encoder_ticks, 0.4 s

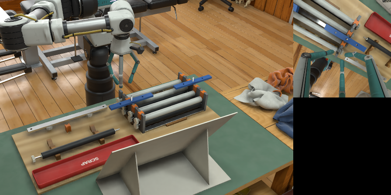R joints 108 44 -88 114 -80 96 -20, 441 -107 153, 0 -1 -100, 1 -100 1, 34, tips 0 -38 199, 14 8 199, -13 8 199. Torso joints 247. Base. Camera 1524 -677 958, -69 44 -58, 51 86 4
3273,2547,1049,3348,1137,3139,1826,34,0,-38,199,14,8,199,-13,8,199,247,0,0,2048

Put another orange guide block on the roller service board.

3283,2347,1039,3269,1146,3105,1950,33,0,-39,199,14,9,199,-13,8,199,246,0,0,2048
